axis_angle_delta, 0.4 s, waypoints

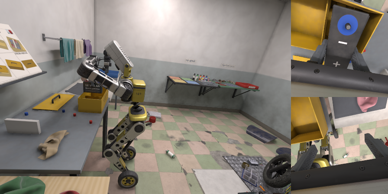R 254 -321 1081, 0 0 -100, 0 -100 0, 110. L 325 -4 1044, 0 1 -100, -1 100 1, 51. Base. Camera 70 1156 1400, -17 -92 -35, -98 13 13

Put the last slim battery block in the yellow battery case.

right position: -0.1 0.0 0.0; rotation: 0.44 -0.87 -0.22 0.1
left position: -0.2 -1.2 0.5; rotation: -0.04 0.03 -1.00 2.4; gripper: 4.1
